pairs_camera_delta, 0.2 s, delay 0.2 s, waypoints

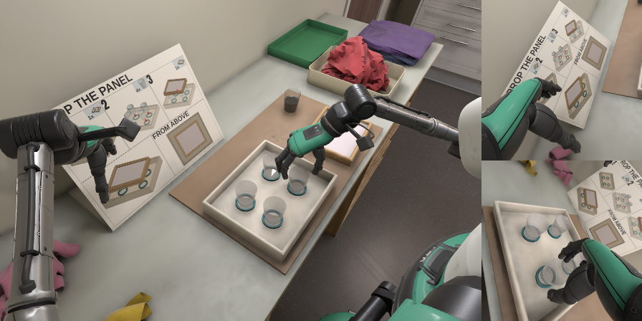R 149 28 782, 0 69 72, -100 7 -7, 62, tips 15 8 125, 23 85 126, 6 85 126, -10 41 66, -21 39 59. L -255 22 593, -1 68 74, 19 72 -66, 96, tips 15 12 123, 21 -106 124, 4 -106 125, -13 -107 122, -28 -104 102. Camera 666, 2 -68 -73

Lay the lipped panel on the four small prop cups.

R: position x=+30 y=-72 z=+40 rotation rx=-1.7 ry=+13.7 rz=+3.4 grip=+1 thumb thumb_x=+0 thumb_y=+1 thumb_z=+0 index index_x=+0 index_y=+0 index_z=+0 middle middle_x=+0 middle_y=+0 middle_z=+0 ring ring_x=+0 ring_y=+0 ring_z=-1 little little_x=+0 little_y=+0 little_z=+0 | L: position x=-1 y=+0 z=+1
